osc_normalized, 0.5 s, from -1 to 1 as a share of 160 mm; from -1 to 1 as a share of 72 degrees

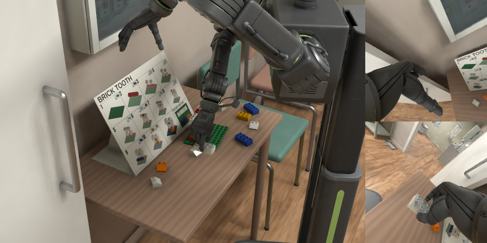R 300 -52 126, 0 1 -100, 38 92 1, 17, tips 13 19 104, 13 59 105, 6 37 56, -8 35 50, -18 34 45. L 471 52 518, 0 0 -100, -100 0 0, 81, tips 13 10 103, 18 -89 104, 3 -90 105, -11 -90 102, -24 -88 86. Base. Camera 258 1225 1058, 7 -83 -55, -100 -9 0

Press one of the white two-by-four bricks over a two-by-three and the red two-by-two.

[0.110, -0.655, 0.118, 0.004, -0.001, -0.566, 0.95, 0.000, 0.000, 0.000, 0.000, 0.000, 0.000, 0.000, 0.000, 0.000, 0.000, 0.000, 0.000, 0.000, 0.000, 0.000, 0.002, 0.001, -0.001, 0.000, 0.000, 0.000, -1.00, 0.000, 0.000, 0.000, 0.000, 0.000, 0.000, 0.000, 0.000, 0.000, 0.000, 0.000, 0.000, 0.000, 0.000, 0.000, 0.000, 0.000, 0.000]
